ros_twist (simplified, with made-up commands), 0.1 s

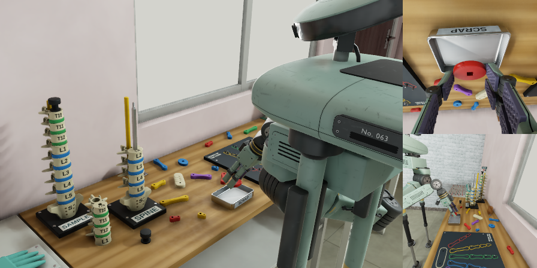R 551 -176 79, 48 9 -87, -8 99 6, 49. Base. Camera -213 674 720, 68 -62 -39, -66 -75 3

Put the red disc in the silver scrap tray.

twist: {linear: {x: 0.004, y: -0.006, z: -0.026}, angular: {x: 0.00, y: 0.00, z: 0.00}}
gripper: {position: 0.037}
cmd_vel: {linear: {x: 0.000, y: 0.000}, angular: {z: 0.00}}
